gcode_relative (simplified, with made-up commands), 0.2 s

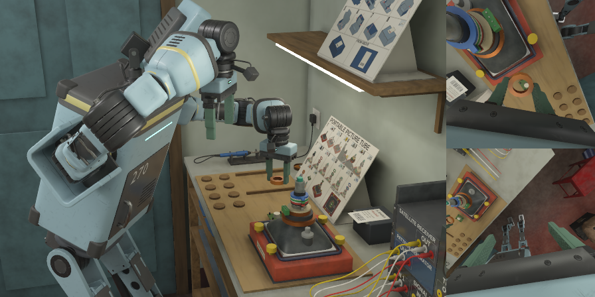R 403 -182 526, 0 0 -100, 0 -100 0, 110. L 424 276 212, 1 -1 -100, -97 23 -1, 48. Base. Camera 844 -1352 926, -33 88 -34, 94 34 -2

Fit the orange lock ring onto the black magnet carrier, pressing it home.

T2 G91 G1 X26.6 Y-17.3 Z32.6 A0.0 B0.0 C0.0 S37.7
